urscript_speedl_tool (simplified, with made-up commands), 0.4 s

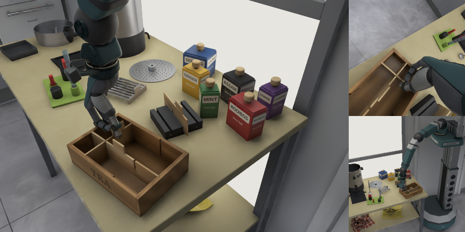R -134 413 469, 42 83 -36, -64 55 53, 0, tips 17 39 125, 21 48 104, 7 44 68. Camera 473, 0 62 79, 100 1 0

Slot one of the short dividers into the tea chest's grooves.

speedl(in_tool([0.000, 0.000, 0.000, 0.00, 0.00, 0.00]), a=5)
rq_move(214)
set_thumb([0.013, -0.086, 0.006])
set_index([0.000, 0.009, 0.002])
set_middle([0.000, 0.000, 0.000])
